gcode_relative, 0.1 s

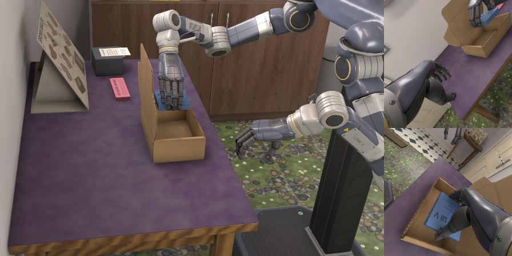R 534 -37 131, 0 0 -100, 2 100 0, 95, tips 15 -11 124, 21 99 125, 4 99 125, -12 99 122, -28 94 107. L 398 332 155, 24 -11 -97, -88 41 -26, 40, tips 15 -19 124, 21 -74 125, 4 -75 125, -13 -75 122, -27 -77 109. Base. Camera 834 1360 876, -22 -83 -51, -97 21 7

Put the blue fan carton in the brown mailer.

T1 G91 G1 X0.1 Y9.4 Z-10.4 A0.0 B0.0 C0.0 S79.5
T2 G91 G1 X0.0 Y0.0 Z0.0 A0.0 B0.0 C0.0 S40.4
